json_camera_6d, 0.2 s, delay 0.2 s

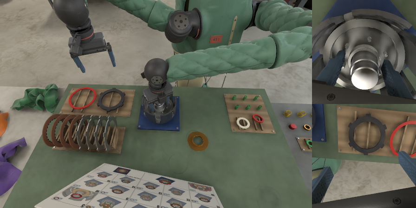R -228 -150 603, 5 57 82, -97 22 -9, 110. L 14 7 690, 5 56 82, 90 -38 20, 62. Camera 629, -5 -57 -82
{"right": {"position": [-0.228, -0.150, 0.603], "rotation": [0.236, 0.793, -0.561, -0.970, 0.222, -0.094], "gripper": 0.110}, "left": {"position": [0.014, 0.007, 0.690], "rotation": [-0.428, -0.733, 0.528, 0.903, -0.379, 0.205], "gripper": 0.062}}

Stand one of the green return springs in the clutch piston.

{"right": {"position": [-0.228, -0.151, 0.603], "rotation": [0.236, 0.793, -0.562, -0.971, 0.221, -0.095], "gripper": 0.110}, "left": {"position": [0.032, -0.041, 0.628], "rotation": [-0.459, -0.720, 0.520, 0.887, -0.404, 0.223], "gripper": 0.062}}
